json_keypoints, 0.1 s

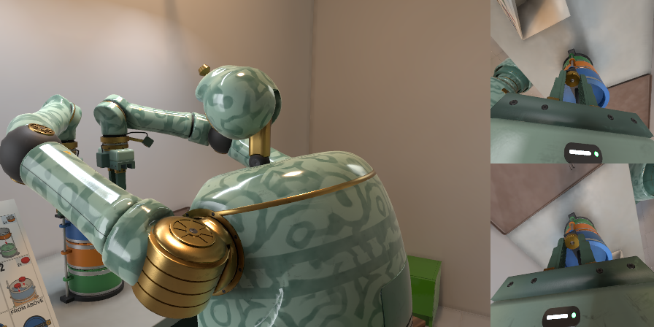R 593 -102 227, -1 -2 -100, -95 30 0, 24. L 607 49 223, 1 1 -100, 79 -62 0, 24. Base. Camera -214 641 462, 50 -86 -14, -86 -50 1
{"right": {"points": [594.5, -99.4, 346.9, 614.1, -108.7, 226.8, 572.0, -95.5, 227.0]}, "left": {"points": [605.5, 48.0, 343.1, 624.3, 35.5, 223.2, 589.6, 63.0, 223.1]}, "base": [0.0, 0.0, 0.000]}

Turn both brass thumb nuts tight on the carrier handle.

{"right": {"points": [594.7, -99.7, 347.2, 609.3, -108.5, 227.2, 576.7, -96.0, 227.3]}, "left": {"points": [605.1, 48.0, 343.3, 620.3, 37.3, 223.3, 592.7, 61.1, 223.2]}}
